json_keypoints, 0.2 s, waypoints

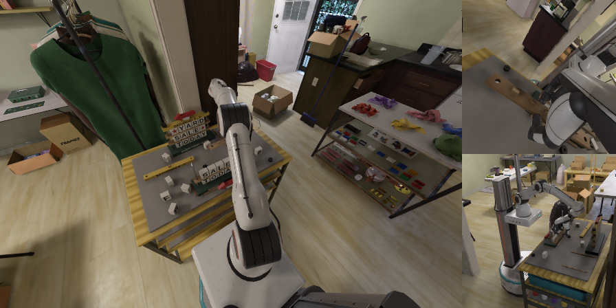R 592 -269 164, -2 0 -100, -100 -4 2, 13, tips 25 43 154, 25 91 156, 9 64 89, -14 60 80, -31 59 72. Base. Head -32 49. Camera 9 114 804, 56 -35 -75, -52 -85 0
{"arm": {"points": [593.7, -269.5, 283.5, 608.2, -268.3, 163.2, 575.1, -269.6, 163.8], "thumb": [24.7, 42.9, 154.3], "index": [24.5, 91.0, 155.9], "middle": [9.0, 63.6, 89.2], "ring": [-14.0, 59.9, 79.6], "little": [-31.0, 59.1, 72.5]}, "base": [0.0, 0.0, 0.000], "head": [-0.551, 0.848]}

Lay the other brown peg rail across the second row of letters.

{"arm": {"points": [584.3, -246.1, 327.8, 589.7, -245.0, 207.5, 569.7, -245.8, 208.3], "thumb": [26.5, 61.8, 146.6], "index": [27.7, 72.3, 147.5], "middle": [9.0, 63.7, 89.2], "ring": [-14.2, 60.3, 79.2], "little": [-30.3, 58.9, 73.0]}, "base": [0.0, 0.1, 0.000]}
